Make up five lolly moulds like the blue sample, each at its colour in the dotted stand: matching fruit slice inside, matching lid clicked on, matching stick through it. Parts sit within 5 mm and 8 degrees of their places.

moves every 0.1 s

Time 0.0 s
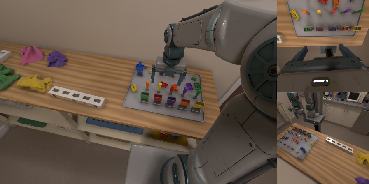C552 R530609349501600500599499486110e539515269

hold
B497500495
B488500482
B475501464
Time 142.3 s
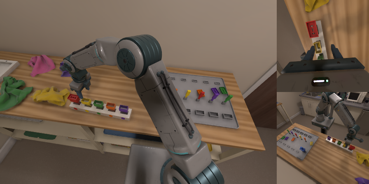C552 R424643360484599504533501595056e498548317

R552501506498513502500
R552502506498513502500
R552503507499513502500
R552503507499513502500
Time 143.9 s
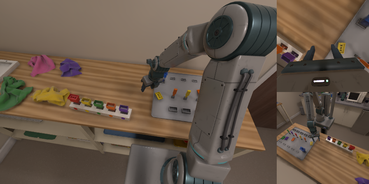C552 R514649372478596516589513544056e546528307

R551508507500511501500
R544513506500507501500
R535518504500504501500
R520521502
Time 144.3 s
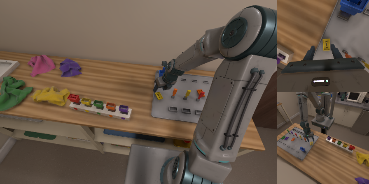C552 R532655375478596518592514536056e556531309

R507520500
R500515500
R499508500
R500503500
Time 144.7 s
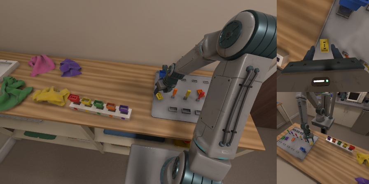C552 R532661375478596518592514536056e558534314

hold
hold
hold
R500505500
R500511500500499500500
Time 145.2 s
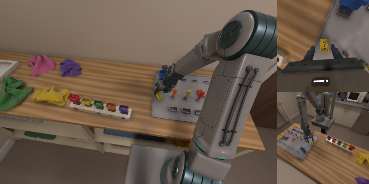C552 R532661375479596518592514536056e558535314

R500517500
R500519500
R500515500500499499500
R501509500
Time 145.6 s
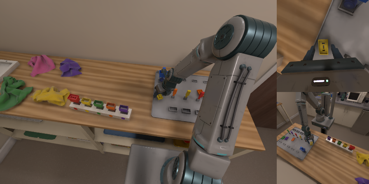C552 R532669375479596518592514537056e559539319

hold
hold
R500500500
hold
R500500500500500500460
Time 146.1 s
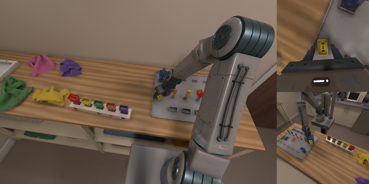C552 R532670375479596518592513537056e559539320

R500500500500500500460
R500500500500500500460
R500500500500500500490
R500500500500500500490
R500500500500500500490
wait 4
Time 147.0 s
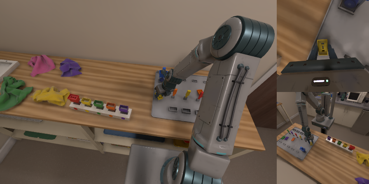C552 R532670375479596518592513537033e559539320

R500493500
R497486500
R484480497500498500500
R469476494500496500500
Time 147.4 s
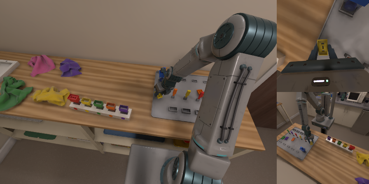C552 R529664374479596518591513538033e556536317

R457477492500491500500
R450480491500487500500
R447483490500485500500
R446484490500484500500
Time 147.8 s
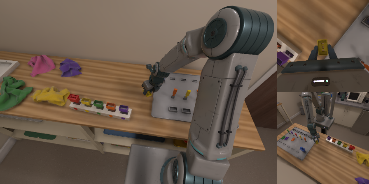C552 R509656370477596514584513553033e546531312

R445485489500484501500
R446486489500485501500
R446486490500485500500
R446486489500485500500
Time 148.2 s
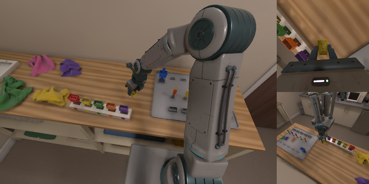C552 R485649366474596508569513571033e537531311

R446486489500484500500
R446486489500484500500
R446486489500485500500
R446486489500485501500
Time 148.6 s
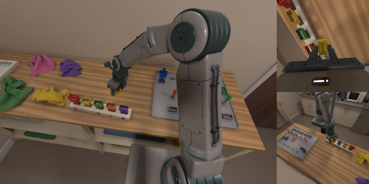C552 R462643361473596502551512585033e527532313

R446487489500484501500
R447487490500484500500e478513511
R446488489500485500500
R447491490500487500500
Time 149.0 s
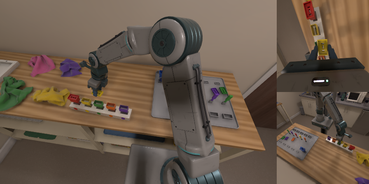C552 R439637356474596496529512595033e517538317

R452498490500490500500
R461506492500494501500
R478513496
R494516499
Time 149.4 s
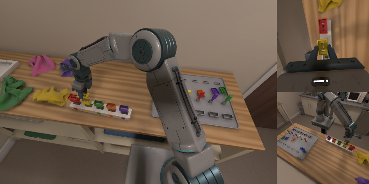C552 R422639353474596493519513597033e507545320

R500512500501500500500
R501507500
hold
R501501500
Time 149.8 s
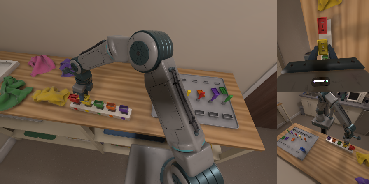C552 R422643353474596493519512597033e506546320

hold
hold
R500500500
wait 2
R501505500505500496500
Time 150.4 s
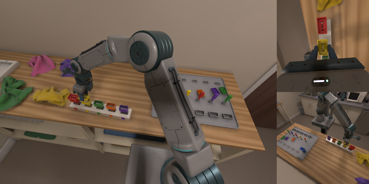C552 R422643353475597494520511597033e506547320

R501509500510500493500
R500509498512500493500
R500507499510500494500
R500504499503500498500
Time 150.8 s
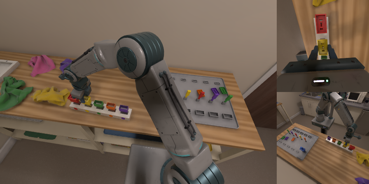C552 R422647353484598508520495598033e499545314

R498503499496500502500
R500504501490500506500
R501504501487500509500
R501502501491500507500
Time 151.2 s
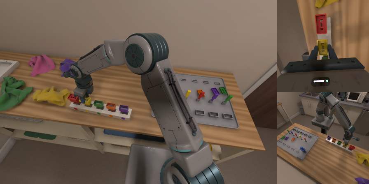C552 R422649353475597495520511597033e503548320

hold
R499500499499500500500
hold
hold
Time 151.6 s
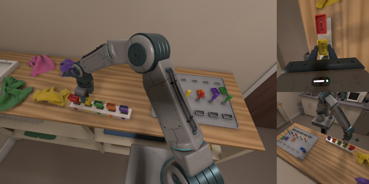C552 R422649353474596493520512597033e504549322

R501505500
R501508500
R501509500
R500509499
hold
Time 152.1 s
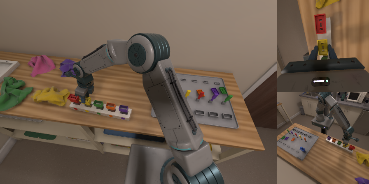C552 R422649354474596494520512597033e504549323

R501507499
R501501499
R500495499
R500493499
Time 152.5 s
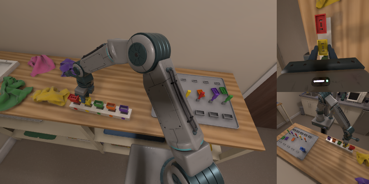C552 R422648353474596493520512597033e505549322

hold
R500498500
hold
hold
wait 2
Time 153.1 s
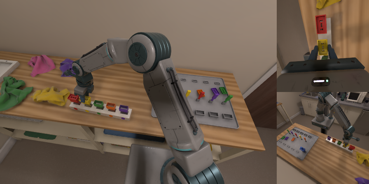C552 R422647353474596493520512597033e505548322

R500503500
R500507500500500500523
hold
R501502500
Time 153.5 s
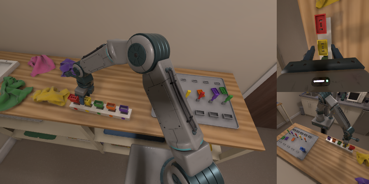C552 R422649353474596493520512597056e504549322

hold
hold
hold
R500492500
R503484500
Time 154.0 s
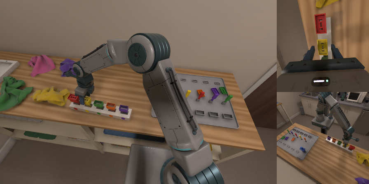C552 R422648353474596493520512597056e505549322

R518481502500502500500
R536483506500504500514
R548488508500508500500
R553493509500513500500
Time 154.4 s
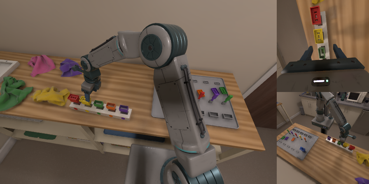C552 R435641355474596495526512596070e514540318

R552497509501517499500
R549499509501518499500
R547500508500519499500
R546500508500520499500
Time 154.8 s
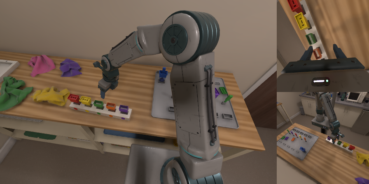C552 R457641359474597503551511586070e525532311

R546500508501519499500
R546501508500519499500
R547501508500519499500
R547500508500519499500
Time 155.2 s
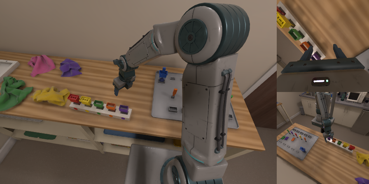C552 R477641362477597511573510567070e531527305

R547500508500519499500
R547501508500519498500
R547501508500519498500
R546501507500519499500
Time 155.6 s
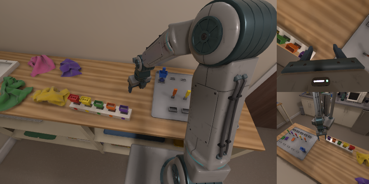C552 R497641366483597517590509544070e536524300

R547500507500519499500
R547500507500520499500
R547501507500520498500
R547501507500519498500
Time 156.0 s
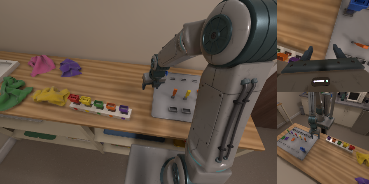C552 R518642369490597521599507515070e539523297

R547501507500519499500
R547500507500519499500
R547500507500519499500
R543501506499518499500
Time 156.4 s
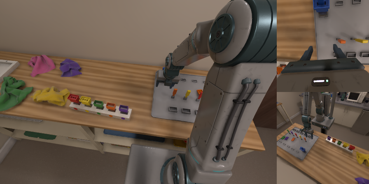C552 R538642372497597523599506487070e542523297

R527501504499511499500
R509500502500504499500
hold
hold
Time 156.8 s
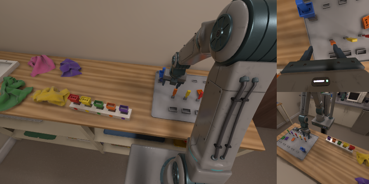C552 R545642373500597522597505477070e543523298

R520500502500508500500
R540501505500516499500
R548501507499519499500
R547501506499519499500
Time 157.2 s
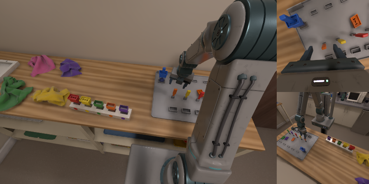C552 R558642375505598521591504459070e545524301

R547501506500519499500
R548501506500519499500
R548501506499520499500
R547501506499520499500
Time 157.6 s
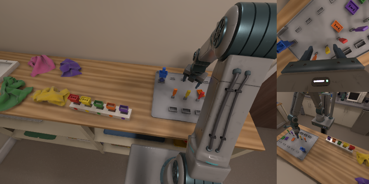C552 R579643377512598518575503434070e549527306

R546501505499519500500
R546501505500519500500
R547500506500519499500
R546500506499519499500
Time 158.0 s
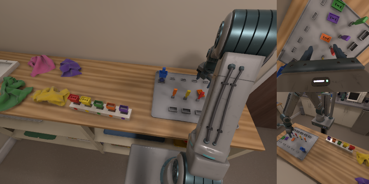C552 R599643380516598513553502415070e554533313

R546501505499519499500
R546502505499519500500
R547503506500519500500
R548505506500519499500
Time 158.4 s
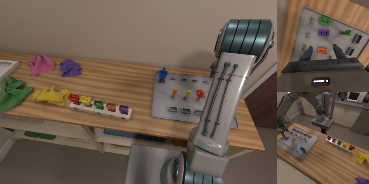C552 R619643382519598506526501404070e561541321

R550510506499517499500
R549517507499514500500
R540526505500509500500
R527532503501505500500
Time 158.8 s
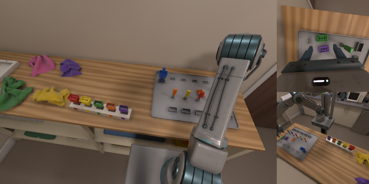C552 R639651385519598500505499400070e572555329

R513529501
R504524500
R500515500
R499508500
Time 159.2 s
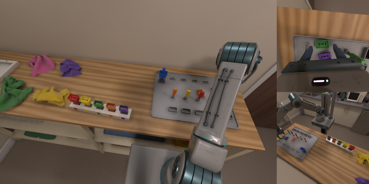C552 R643661385520598501504500400070e576561332

hold
hold
hold
R500506501
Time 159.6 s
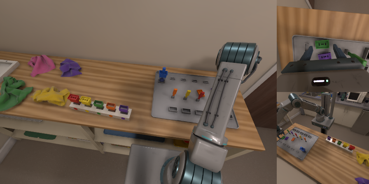C552 R643662385520598501504500400070e576561332

R499512502
R499518502499501500500
R500519501
R500516500
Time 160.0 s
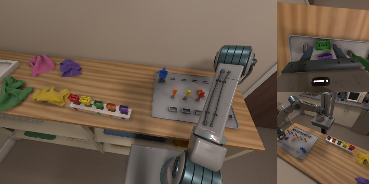C552 R643669386520598500503499400070e577566334

R500509500
R500504500
hold
hold
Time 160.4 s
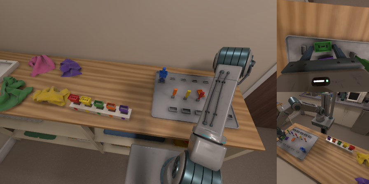C552 R643671386520598500503500400070e577567335

hold
R499500499500500500460
R499500500500500500460
R500500500500500500460
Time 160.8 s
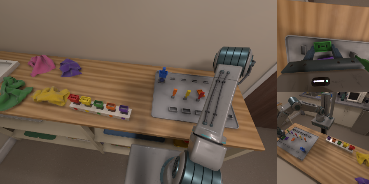C552 R642671386520598500503500400055e577567335

R500500500500500500490
R500500500500500500490
R500499500500500500490
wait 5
R500494500
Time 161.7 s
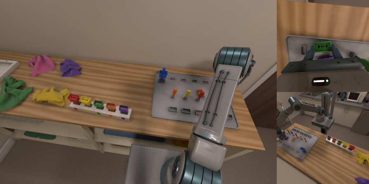C552 R642671386520598500503500400055e577567335

R499486500
R497472499500499500500
R493460499500498500500
R483455497500496500500
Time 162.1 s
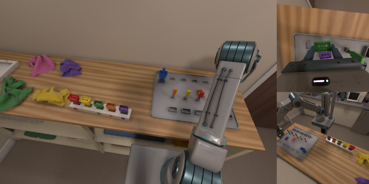C552 R640658386520598501505500400055e574560332

R473457495500495500500
R462464493500493500500
R455473491499491500500e474465478
R450483491499489500500e474470478
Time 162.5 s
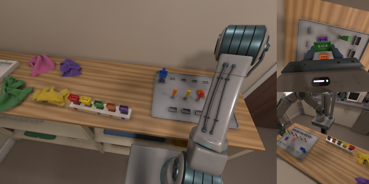C552 R623644382520598504517500401055e564544323

R448489491500489500500
R446494491500490501500
R446496490499490501500
R447498490499489500500
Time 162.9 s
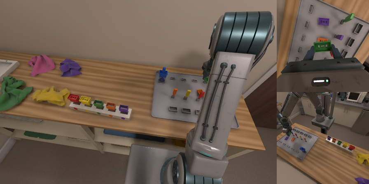C552 R600641378519598506533500406055e552534315

R446498490500489500500
R446498490500490501500
R446497490499490500500
R446498490499489500500
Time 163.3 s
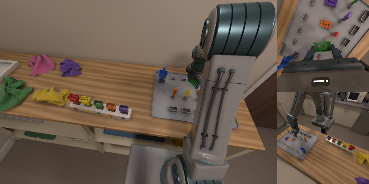C552 R576640374518598509548499412055e542528307

R446498490500489500500
R447498490500490501500
R446497490500490501500
R446498490499489500500
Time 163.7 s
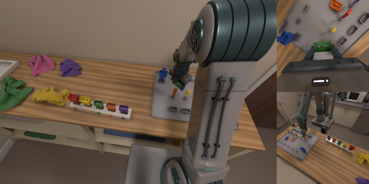C552 R553639369516598512561500421055e534523299

R446498490500489500500
R446498490500489500500
R446498489500489501500
R446498490500489501500
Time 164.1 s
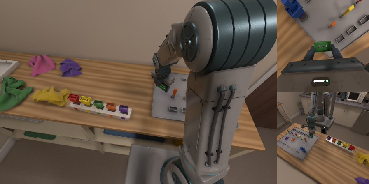C552 R530638365514598515573500432055e528522293

R450498491499490500500
R468499494499494500500
hold
R500500500
